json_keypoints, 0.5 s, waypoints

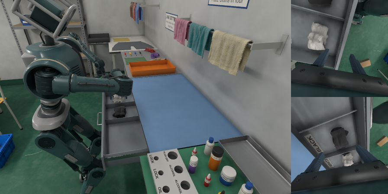R 335 132 843, 1 21 -98, -99 11 1, 100. L 223 371 810, 1 0 -100, -100 0 -1, 65. Base. Camera 305 -917 1472, 18 84 -52, 98 -21 0
{"right": {"points": [333.3, 107.5, 960.9, 394.3, 125.7, 842.8, 275.2, 138.8, 844.1]}, "left": {"points": [222.5, 370.6, 930.2, 180.6, 370.9, 809.9, 265.9, 370.6, 810.5]}, "base": [0.0, 0.0, 0.000]}

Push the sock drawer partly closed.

{"right": {"points": [333.4, 107.6, 960.8, 394.5, 125.8, 842.8, 275.4, 138.9, 844.0]}, "left": {"points": [215.7, 371.6, 885.1, 173.7, 371.9, 764.9, 258.9, 371.6, 765.3]}, "base": [0.1, 0.3, 0.000]}
